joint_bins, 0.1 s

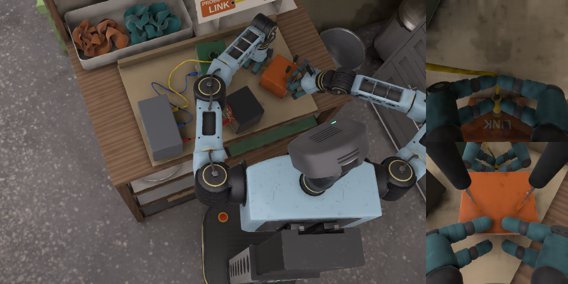R joints 78 54 -95 117 -114 41 -73, 494 -71 951, 40 52 -75, 80 -60 1, 11, tips 19 -14 109, 19 14 108, -19 14 109, -19 -14 109. L joints 79 5 -84 46 -97 85 5, 576 38 916, -5 -6 -100, 81 -59 0, 0, tips 19 7 109, 19 -8 110, -19 -10 108, -19 11 108. Torso joints 725. Base. Camera -185 321 2285, 32 -8 -94, -4 -100 7

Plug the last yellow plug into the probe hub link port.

128 128 128 128 128 128 128 36 128 128 128 128 128 128 128 128 128 128 128 128 128 129 128 129 128 128 128 3 128 132 128 128 124 129 128 126 129 128 130 129 128 128 128 128
